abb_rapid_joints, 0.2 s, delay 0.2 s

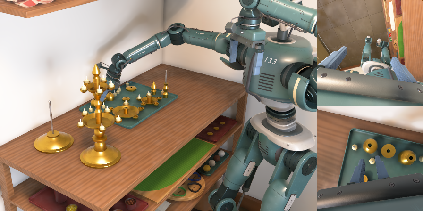R joints 93 66 -120 63 -91 46 35, 535 -606 64, 34 -23 -91, -55 -84 0, 26. L joints 154 38 -110 103 -38 102 -118, 316 156 468, 0 0 -100, 0 -100 0, 110. Torso joints 447. Base. Camera 1093 1114 921, -40 -80 -45, -90 44 2
T_ROB_R: MoveAbsJ [92.7,66.3,-119.6,62.6,-90.6,45.6,34.8], vmax, fine, tool0;
T_ROB_R: g_MoveTo 26.1;
T_ROB_L: MoveAbsJ [154.4,38.2,-110.0,103.1,-37.6,101.8,-118.5], vmax, fine, tool0;
T_ROB_L: g_MoveTo 110.0;
Set_torso [446.7];
Set_base [0.0,0.0,0.0];

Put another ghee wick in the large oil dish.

T_ROB_R: MoveAbsJ [90.7,65.6,-119.5,61.4,-90.1,43.9,34.6], vmax, fine, tool0;
T_ROB_L: MoveAbsJ [154.3,38.1,-110.0,103.0,-37.6,101.8,-118.5], vmax, fine, tool0;
Set_base [0.1,0.1,0.0];
